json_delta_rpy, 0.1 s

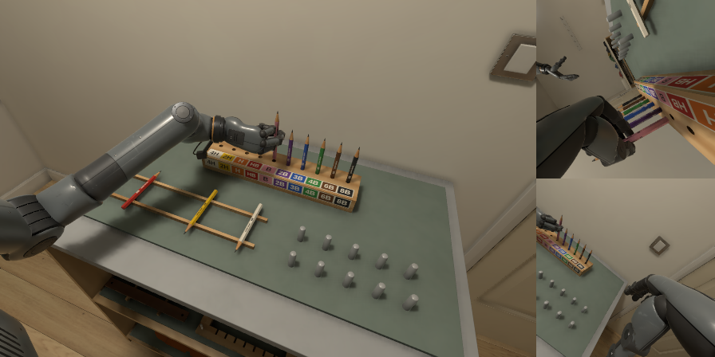R 565 -279 333, 0 1 -100, 92 38 0, 96, tips 17 -13 122, 29 106 123, 6 107 125, -18 107 121. L 685 244 145, 98 -10 -20, 9 100 -2, 6, tips 17 -35 124, 24 -57 125, 6 -58 125, -14 -42 56. Base. Camera 209 -131 562, 56 46 -69, 66 -75 4

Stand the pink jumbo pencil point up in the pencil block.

{"left": {"position": {"x": 0.1, "y": -0.1, "z": -2.6}, "grip": 0.00}}
